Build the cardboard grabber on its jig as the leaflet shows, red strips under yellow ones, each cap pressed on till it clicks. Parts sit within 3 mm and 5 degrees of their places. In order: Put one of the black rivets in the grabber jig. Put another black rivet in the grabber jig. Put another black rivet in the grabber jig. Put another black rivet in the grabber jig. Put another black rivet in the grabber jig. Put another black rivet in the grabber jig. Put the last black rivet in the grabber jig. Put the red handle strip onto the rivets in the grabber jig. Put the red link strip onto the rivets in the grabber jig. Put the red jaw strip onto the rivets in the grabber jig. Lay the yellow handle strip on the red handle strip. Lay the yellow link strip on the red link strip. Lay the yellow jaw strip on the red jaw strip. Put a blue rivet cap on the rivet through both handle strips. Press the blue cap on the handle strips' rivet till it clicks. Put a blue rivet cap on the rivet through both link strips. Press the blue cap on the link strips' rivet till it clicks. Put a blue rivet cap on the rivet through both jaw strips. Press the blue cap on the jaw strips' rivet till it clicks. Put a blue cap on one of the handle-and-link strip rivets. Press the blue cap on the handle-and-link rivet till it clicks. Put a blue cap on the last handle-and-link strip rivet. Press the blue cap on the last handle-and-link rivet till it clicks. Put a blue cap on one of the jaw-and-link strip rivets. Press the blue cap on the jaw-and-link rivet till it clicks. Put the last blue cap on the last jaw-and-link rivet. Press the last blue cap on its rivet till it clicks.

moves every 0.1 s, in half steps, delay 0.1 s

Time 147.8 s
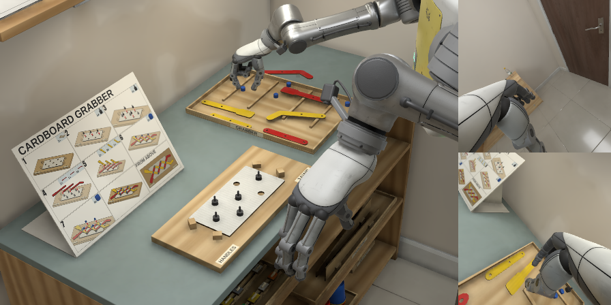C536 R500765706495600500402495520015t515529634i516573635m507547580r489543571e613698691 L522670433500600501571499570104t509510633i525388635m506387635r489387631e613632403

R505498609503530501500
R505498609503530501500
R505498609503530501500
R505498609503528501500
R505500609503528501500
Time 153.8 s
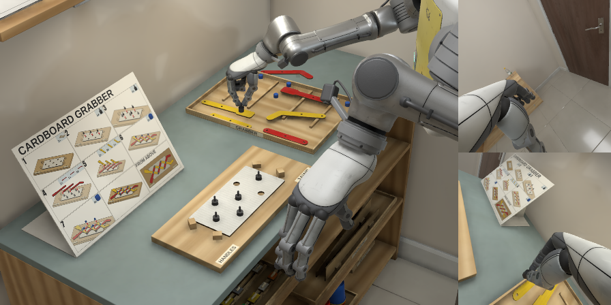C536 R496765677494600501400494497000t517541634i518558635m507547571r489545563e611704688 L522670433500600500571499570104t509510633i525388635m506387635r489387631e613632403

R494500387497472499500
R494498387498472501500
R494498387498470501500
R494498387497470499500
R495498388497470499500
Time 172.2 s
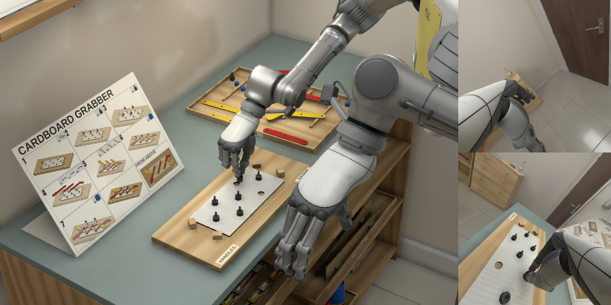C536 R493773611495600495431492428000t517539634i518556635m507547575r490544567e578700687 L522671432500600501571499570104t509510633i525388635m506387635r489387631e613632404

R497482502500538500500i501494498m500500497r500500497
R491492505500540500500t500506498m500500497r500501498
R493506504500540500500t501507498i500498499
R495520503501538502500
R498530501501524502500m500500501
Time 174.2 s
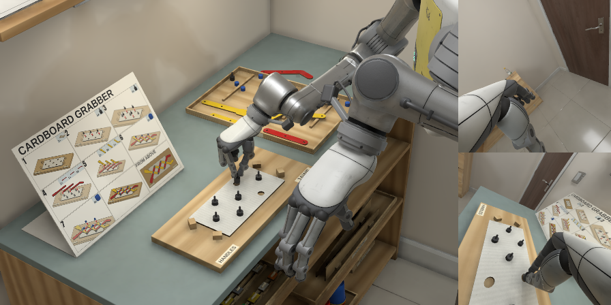C536 R491775612495600497407494464000t516537635i518553635m507547572r490545564e590718673 L522671432500600501571499570104t509510633i525388635m506387635r489387631e613632403

R500506500
R503508501
R503510501
hold
R503502501
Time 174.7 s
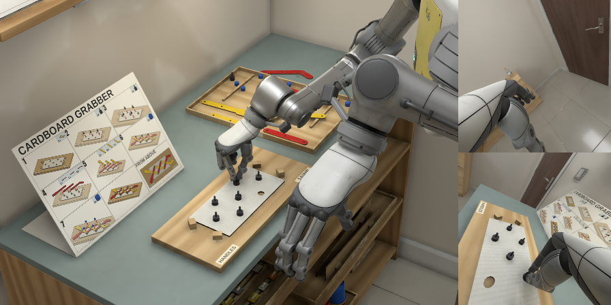C536 R490778612496600497407495464000t516537635i518553635m507547572r490545564e588718672 L522671432500600501571499570104t509510633i525388635m506387635r489387631e613632404

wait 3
Rt502506499i500499500
R501498502t501502499i500500501
Rt500499500
Ri500499500
R504498503t500499500i500501500
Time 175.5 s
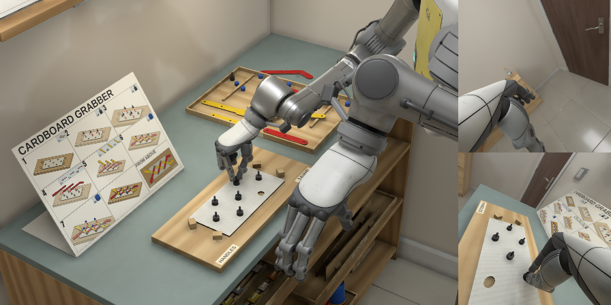C536 R490778612496600497407495464000t516537634i518555635m507547572r490545564e588719672 L522671432500600501571499570104t509510633i525388635m506387635r489387631e613632403

R506498503t500499500
R508498502t499497500i499503501
R508494502t499494500i499507501m500500503r500499502
R506480503t499492499i498513500m500500505r500499504
R503466505t499491499i499514499m500500506r500499505
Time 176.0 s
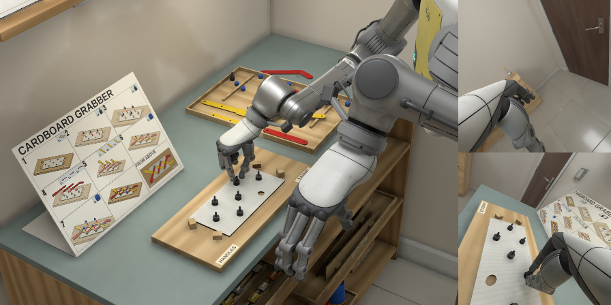C536 R492777612496600497407495464004t516533635i518558636m507547572r490544565e589718672 L522671432500600501571499570104t509510633i525388635m506387635r489387631e613632404

R502448520500504500500i499512499m500500505r500500505
R503440542500508500500
R506452572500514500500t500500501
R508474596500518500500t500502500m500500501
R505488609500520500500
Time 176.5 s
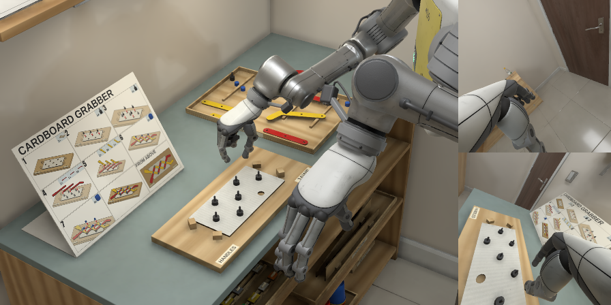C536 R492766620496600497405495469020t514524634i516573635m507547579r490544571e591713679 L522671432500600501571499570104t509510633i525388635m506387635r489387631e613632404

R505496612500520500500t501503500
R505500612500520500500t501503500e533462534
R505500609500520500500e531464531
R506500611503520501500e528468526
R504498610503522501500e526472522
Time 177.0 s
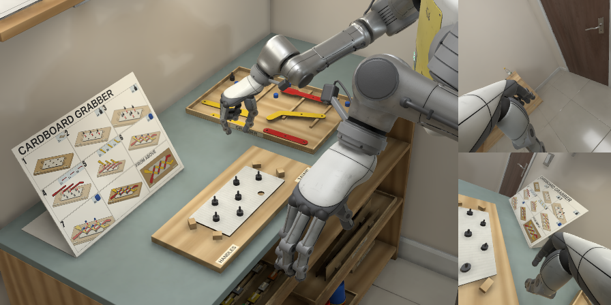C536 R493765648496600497401495486016t515528634i516573635m507547580r490544571e600703688 L522670432500600501571499570104t509510633i525388635m506387635r489387631e613632403

R502500611503522501500
R501498609501520502500
R501500609501520502500
R499498610501522502500
R499498610503522501500
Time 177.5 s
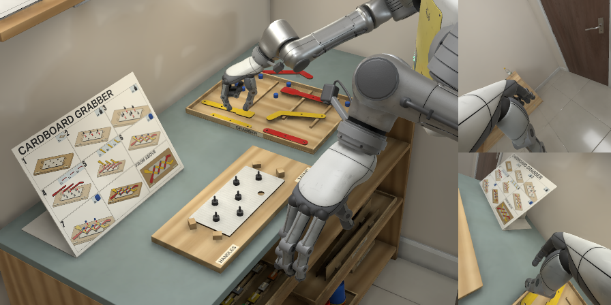C536 R493765677495600499400495505015t515529634i516573635m507547580r490544571e606696694 L522670433500600501571499570104t509510633i525388635m506387635r489387631e613632403

R498498608502520499500
R498500608502520499500
R497498609501520502500
R497498609501522502500
R497496609503522501500
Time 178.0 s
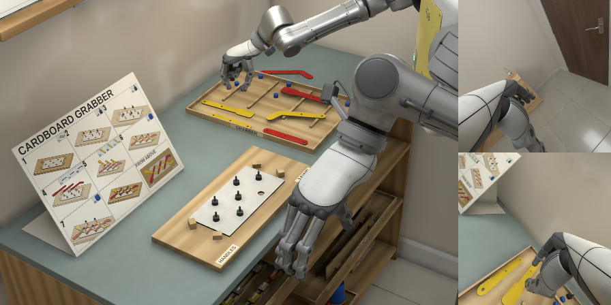C536 R493765705495600500403495523015t515529634i516573635m507547580r490544571e605691696 L522670433500600501571499570104t509510633i525388635m506387635r489387631e613632403

R497498607503520501500
R496498608503520501500
R497498609503520501500
R496500608503520501500
R496508600503520501500
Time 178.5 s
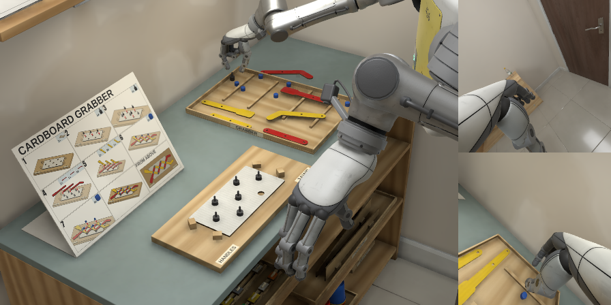C536 R492765734494600502409494540015t515529634i516573635m507547580r490544571e597688698 L522670433500600501571500570104t509510633i525388635m506387635r489387631e613632403

R497518589503518501500
R498532567503516501500
R498542547502514499500
R498544522502508499500
R499536507
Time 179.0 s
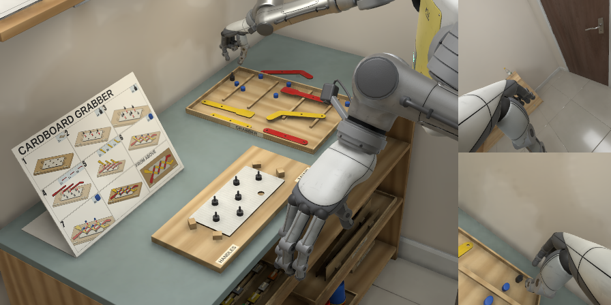C536 R491771755494600503416494554015t515529634i516573635m507547580r490544571e584691695 L522670433500600500571500570104t509510633i525388635m506387635r489387631e613632404

R502520499
R501506497
hold
hold
hold
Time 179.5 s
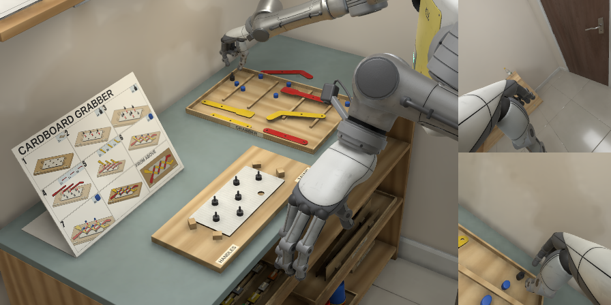C536 R491776756494600503417494555015t515529634i516573635m507547580r490544571e579693692 L522670433500600500571500570104t509510633i525388635m506387635r489387631e613632404

hold
hold
R503498496
hold
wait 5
R496508493t500502500i500497500
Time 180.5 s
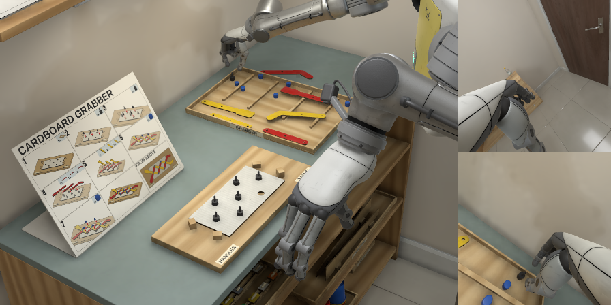C536 R491776755495600504417493555015t515529634i516573635m507547580r490544571e580693692 L522670433500600500571500570104t509510633i525388635m506387635r489387631e613632404

R491516489t501504500i500496500
R494520490i500496500
R500518496t500503500i500496500
R501512497t500503500i500496500
R502506499t500503500i500496500
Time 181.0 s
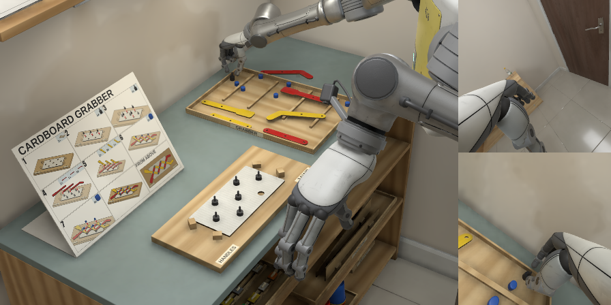C536 R489781754495600503417494555009t516533634i516568635m507547580r490544571e577696690 L522670433500600500571499570104t509510633i525388635m506387635r489387631e613632404

Rt500503500i500495500
Rt501503500i501495500
R502498499t501503500i501495500
Rt501503500i501495500
Rt500503500i500495500
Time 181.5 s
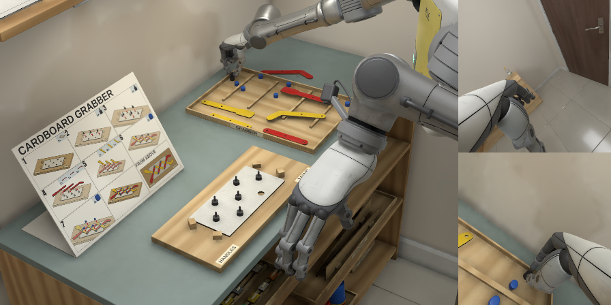C536 R489782754495600504417493555001t516537634i518561636m507547580r490544571e576696689 L522670433500600500571500570104t509510633i525388635m506387635r489387631e613632404

Rt500503500i500495500
Rt500503501i500496500
Rt500501500i500498499
Rt500505498i501494497m500500499r500500499
Rt501509496i502490495m500500496r500500497
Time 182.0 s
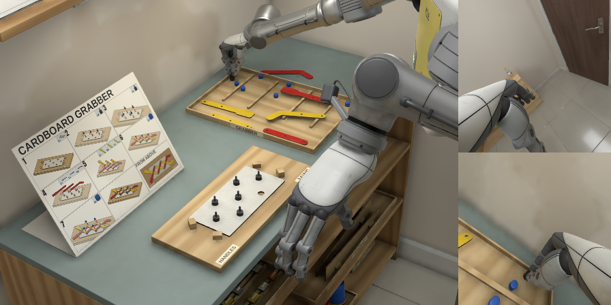C536 R489781754495600504417493555000t517539635i518557636m507547580r490544571e576696689 L522670433500600500571500570104t509510633i525388635m506387635r489387631e613632404

R502488499500498500500t501511496i501493497
R503468496t501509498i501496498m500500497r500500497
R503446489501492502500t501506498m500500497r500500497e541468532
R507428476501482502500t500505498i501495498m500500497r500500497e554450543
R511430450500472500500t500505498m500500497r500500497e563446543
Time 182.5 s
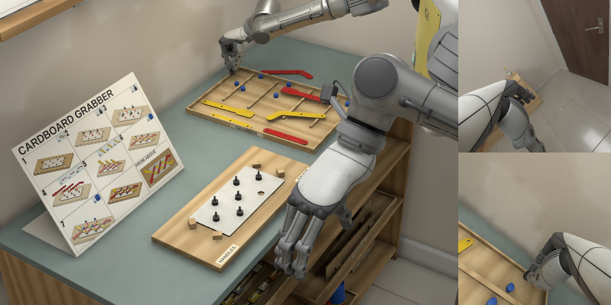C536 R489774753494600504414493551000t517540634i518557635m507547575r490544566e580693692 L522670433500600500571499570104t509510633i525388635m506387635r489387631e613632404

R514446422497466499500t500504499i500496498m500500497r500501497
R515468400497464499500
R517484390498464501500
R518496387498462501500i501496499
R518500387497462499500
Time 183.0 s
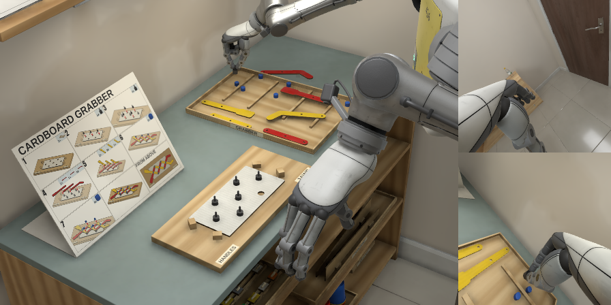C536 R492765731493600503403493524000t517539634i518557635m507547571r490545563e597683700 L522670433500600500571499570104t509510633i525388635m506387635r489387631e613632403

R518500387497462499500
R519500386497464499500r500500501
R518498387497464499500m500500501
R519498389497462499500
R516498388497462499500i500496499
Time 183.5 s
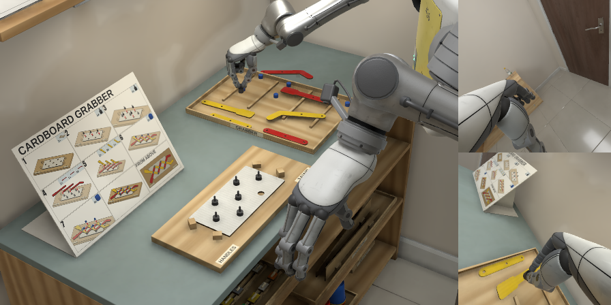C536 R496764703493600500401493492000t517540634i518557635m507547572r490545564e604679702 L522670433500600500571500570104t509510633i525388635m506387635r489387631e613632403

R516500388497464499500
R516500388498464501500
R519498389498462501500
R519498389497462499500
R516498388497462499500
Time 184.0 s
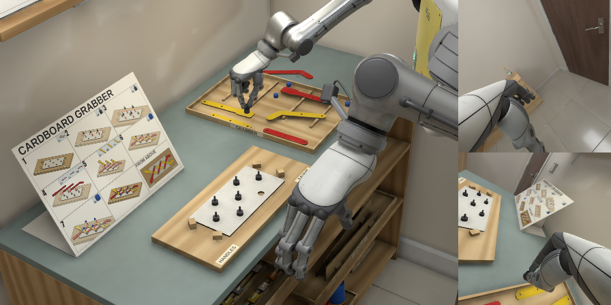C536 R500764675493600498408493461000t517540634i518557636m507547572r490545564e603677703 L522670433500600500571500570104t509510633i525388635m506387635r489387631e613632403

R513498388497464499500
R514498389500464500500
R514498389500462500500
R514498389497462499500
R512498390497464499500
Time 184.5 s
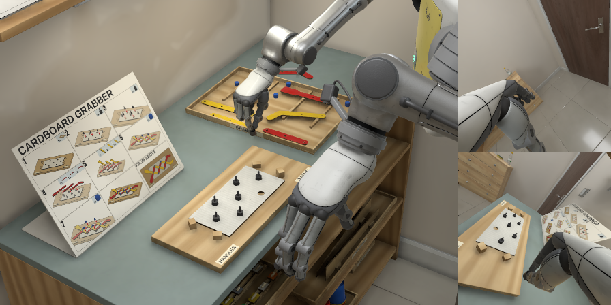C536 R503764647494600496425493434000t517540634i518557636m507547572r490545564e596679702 L522670433500600500571500570104t509510633i525388635m506387635r489387631e613632403

R512498390497464499500
R512498390500464500500
R512498390500464500500
R511502396499464498500
R509508401497466499500
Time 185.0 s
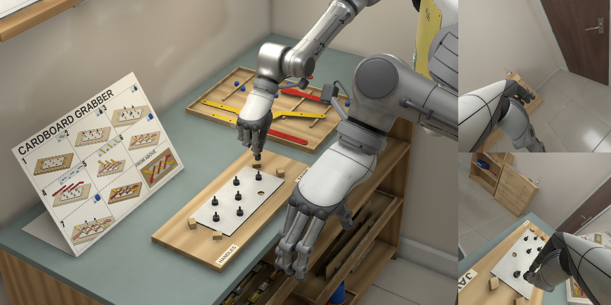C536 R505765618496600495450494414000t517540634i518557636m507547572r490545564e583686697 L522670433500600500571500570104t509510633i525388635m506387635r489387631e613632403

R509522417498470501500
R507536439500476500500
R505540463500484500500
R504536482
R503526494
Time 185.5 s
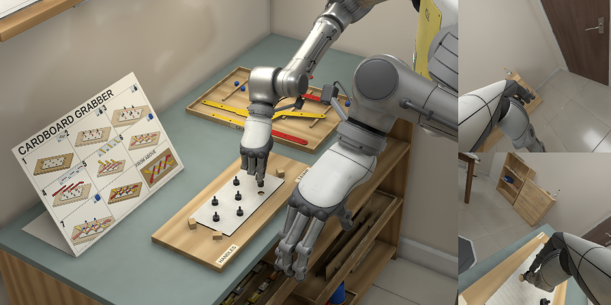C536 R506772601498600494469493405000t517540634i518557636m507547572r490545564e571694689 L522671432500600501571499570104t509510633i525388635m506387635r489387631e613632404

hold
R503502501
hold
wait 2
R501500502500498500500
R502500503
